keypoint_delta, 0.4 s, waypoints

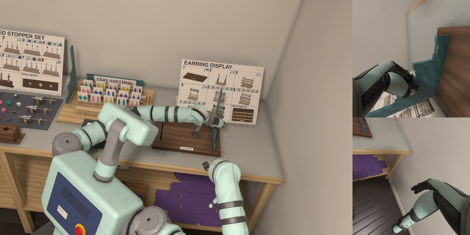R 258 894 614, -25 96 -9, 91 26 33, 81, tips 13 -10 103, 18 89 104, 3 90 105. L 302 996 1129, 9 71 70, -99 0 13, 2, tips 13 -32 104, 18 -47 106, 3 -46 105. Base. Camera 1089, 7 65 76, 99 -11 0

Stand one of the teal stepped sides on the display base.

R499500500 L500500500487500501513500498t500508500i500491500m500493500 B500500500
